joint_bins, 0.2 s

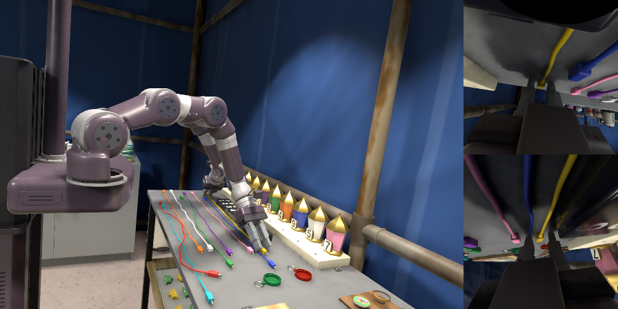R joints -18 61 15 77 -63 53 -35, 532 -198 851, 17 -69 -71, 97 25 0, 28. L joints 4 63 19 65 -65 51 -44, 543 384 848, 2 71 -70, -100 2 0, 22. Torso joints 732. Base. Camera 81 -902 1223, 40 91 -12, 91 -39 12

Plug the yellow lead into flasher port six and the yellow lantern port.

128 129 128 127 128 128 128 75 128 128 128 128 128 128 127 62 128 128 128 128
